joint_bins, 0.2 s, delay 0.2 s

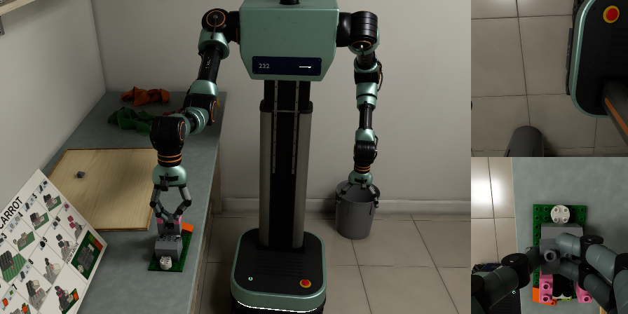R joints 48 3 62 1 -101 81, 671 -273 967, 14 -2 -99, 13 -99 4, 9, tips 0 -13 145, 12 13 146, -12 13 146. L joints -52 13 102 10 -50 93, 67 300 637, -1 0 -100, 0 -100 0, 126, tips 0 75 145, 12 -74 147, -12 -74 147. Torso joints 766. Base. Camera 1613 41 1681, -86 -13 -49, -14 99 -2

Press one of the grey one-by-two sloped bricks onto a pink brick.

132 127 118 127 133 128 0 128 128 128 128 128 128 128 128 128 130 128 127 129 125 128 255 128 128 128 128 128 128 128 128 128 128 117 129 120
